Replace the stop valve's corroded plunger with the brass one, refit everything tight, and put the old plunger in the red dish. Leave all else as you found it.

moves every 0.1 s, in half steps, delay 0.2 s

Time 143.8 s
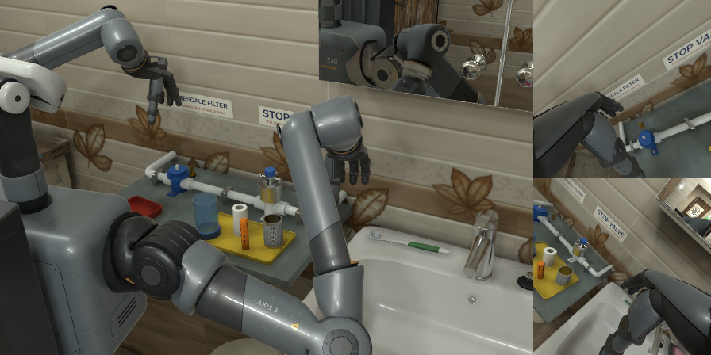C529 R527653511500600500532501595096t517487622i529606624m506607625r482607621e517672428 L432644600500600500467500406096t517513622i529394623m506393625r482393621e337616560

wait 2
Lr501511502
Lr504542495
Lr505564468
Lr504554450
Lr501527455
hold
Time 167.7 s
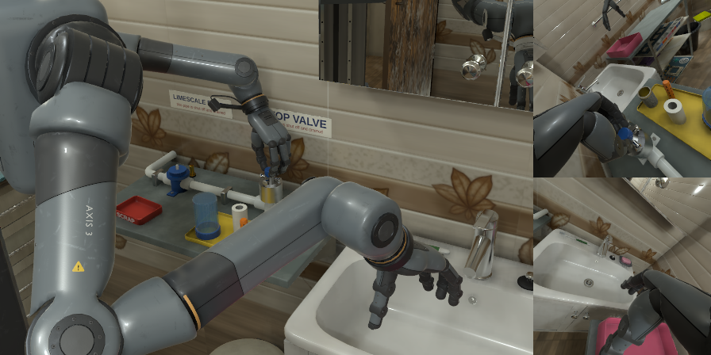C529 R541653427499600500582501557096t517487622i529606623m506607625r482607621e442614373 L492674578500600500432500574018t517471623i525437624m506437624r487460565e397596582

L501500498501414498500t503476491i499513496m500512495e440564460
L501500498498412499500t503474490i499515495m500513495r500500497
L501498498500410497500t503473489r500500497e469578432
L503500500501402498500t503475490i499514495
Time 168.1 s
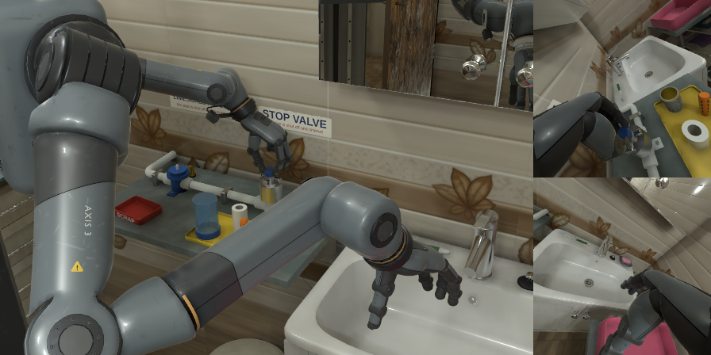C529 R541653427499600500582501557096t517487622i529606623m506607625r482607621e442614373 L492674578499600501403499524016t517469623i525437624m506436624r487460562e384603579

L503500500501396498500t504476491i499513496m500512495r500499498
L502500501503394500500t504478492i499512496m500511495r500499498
L500500503502394501500t503479492e554552423
L500500503500396500500t503480493i499511496m500510496r500499499
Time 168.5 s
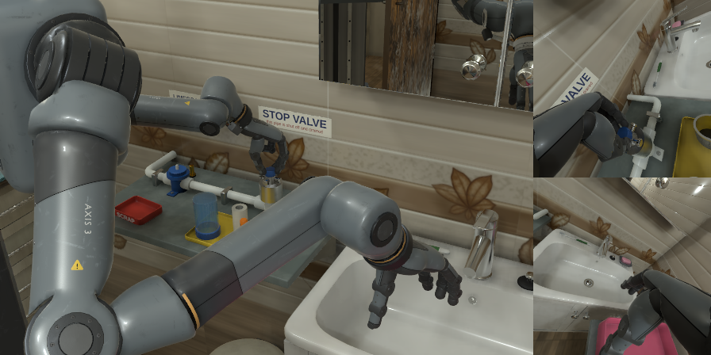C529 R541653427499600500583501557096t517487622i529606623m506607625r482607621e442614373 L492674578500600500417500445016t516469623i525437624m506437624r487459558e383624557

L499500502502396501500t502481493m500509496
L496498502502394501500i499510497r500499499e594508449
L497500500502394501500r500499499e596488479
L496498502502396501500t502479493i499511496m500509496e598478483
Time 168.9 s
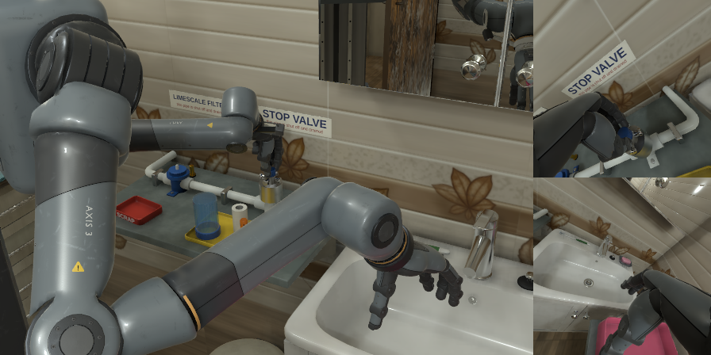C529 R541653427499600500583501556096t517487622i529606623m506607625r482607621e442614373 L493674578501600500481500402016t517469623i525437624m506437624r487458557e400629543

R499498502 L493498502500420500500t502478492i499512496m500510496
L494498501500462500500
hold
Lt503477492
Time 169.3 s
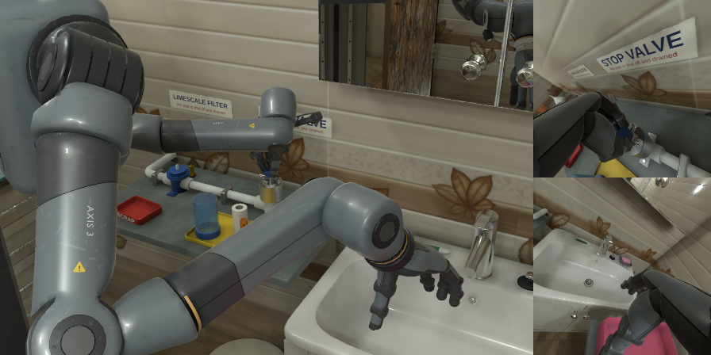C529 R542653427499600500583501556096t517487622i529606623m506607625r482607621e442614373 L493674578500600500543500410016t517470623i525437624m506437624r486457556e414626540

hold
Lt501488497i500506498m500505498
L494498501499504502500t499500500i500501500m500499500
L496498499499516502500t499501500i500499500
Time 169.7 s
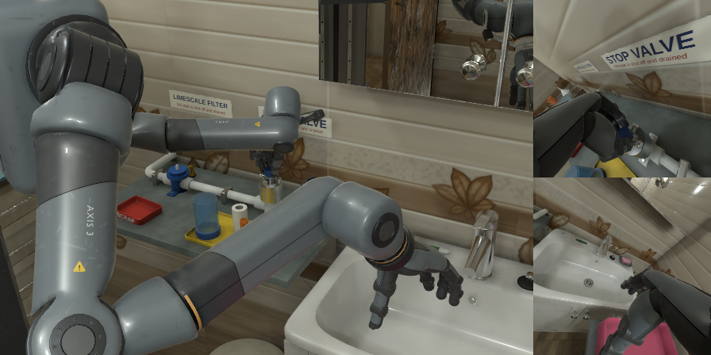C529 R541653427499600500583501556096t517487622i529606623m506607625r482607621e442614373 L493674578500600500547500412016t518470623i525437624m506438624r486457556e415625539

L496500499500532500500t499501500i500498500m500498500
L497500500500556500500t500501500i500498500m500498500
L500500500500586500500t500501499i500497500m500497500e417508544
L500502500500604500500t500505499i500495500m500494500r500501504
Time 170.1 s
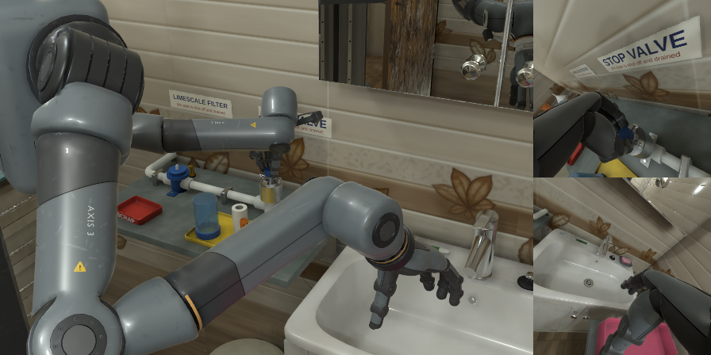C529 R541653427499600500582501557096t517487622i529606623m506607625r482607621e442614373 L492674578500600500536500407021t517473624i525435624m506436624r486457556e412626540

L498504499499608502500t500505500r500501505
L500502497499610502500t499505500r500500506e409476566
R500500500 L501500496497610500500t500502501i500498500m500498501r500501506
L499500494498610499500t500500501r500501505e435446576
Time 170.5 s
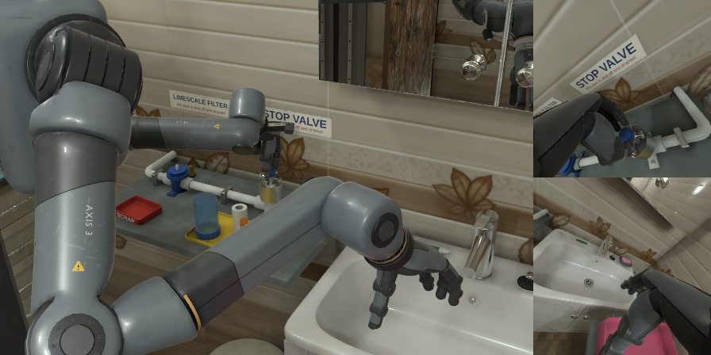C529 R541653427499600500582501557096t517487622i529606623m506607625r482607621e442614373 L492674579499600501468500405030t517477623i526431624m506431624r487458559e394626551

L499500494498610499500t500499500
L500498497498604499500t500499500r500501502
L500498497498596499500
L498500499497592500500
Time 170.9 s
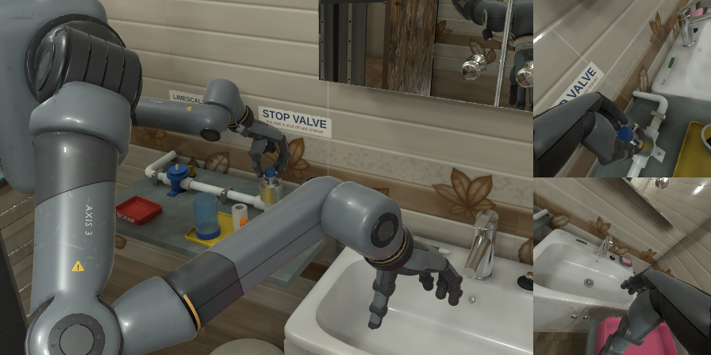C529 R541653427499600500582501557096t517487622i529606623m506607625r482607621e442614373 L493674578499600501405500468033t517478624i526429624m506429625r487459566e381611572

L498498499497586500500
L500496500498580499500
L500498500498582499500
L500498497497588500500
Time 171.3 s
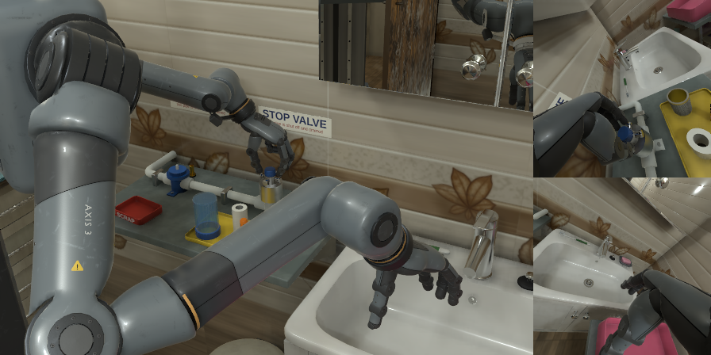C529 R541653427499600500583501556096t517487622i529606623m506607625r482607621e442614373 L493675578499600501404499526033t517478624i526429624m506429625r487460566e386597582

L499496494498584499500
L502496494497552498500
hold
hold
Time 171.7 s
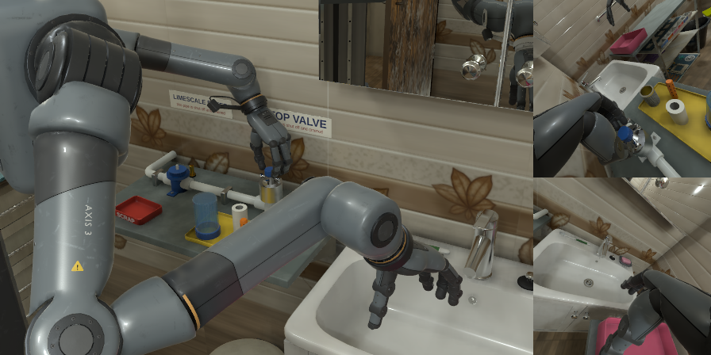C529 R541653427499600500583501556096t517487622i529606623m506607625r482607621e442614373 L492674578500600501437499578033t517478624i526429624m506429625r487460566e399594583

hold
L498500499
Lt500499500m500501500
Lt500495500i499505500m500505500
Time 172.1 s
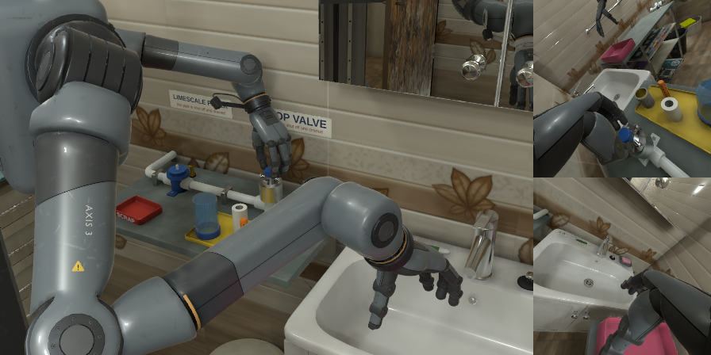C529 R541653427499600500583501556096t517487622i529606623m506607625r482607621e442614373 L493674578501600500443501582033t517478624i526429624m506429625r487460566e401594582

Li499510500
L499500502502498501500t500495500i500504500m500505500
Lt500499500i500505500m500506500
L500500500500496500500t500497499i500501499m500502499
